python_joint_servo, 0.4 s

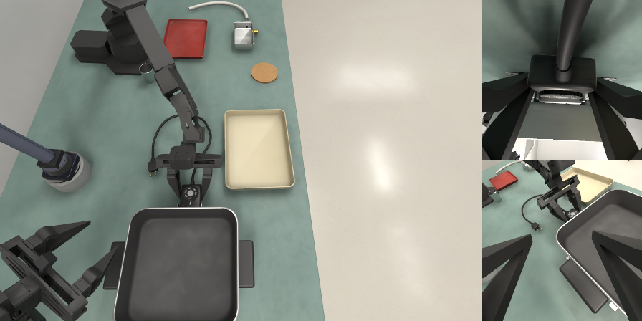R joints 61 -39 149 -1 12 -171, 215 -197 190, 42 74 -53, 83 -55 -12, 66. L joints 54 34 92 65 26 -86, 334 -56 35, 3 -74 -67, 100 5 -1, 49. Camera 460 -278 664, -1 46 -89, 100 5 1
right.servo_j([1.057, -0.676, 2.595, -0.014, 0.205, -2.990])
right.gripper.move(0.066)
left.servo_j([0.951, 0.585, 1.601, 1.136, 0.461, -1.495])
left.gripper.move(0.049)

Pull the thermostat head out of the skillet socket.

left.servo_j([0.947, 0.578, 1.612, 1.135, 0.465, -1.501])
left.gripper.move(0.046)
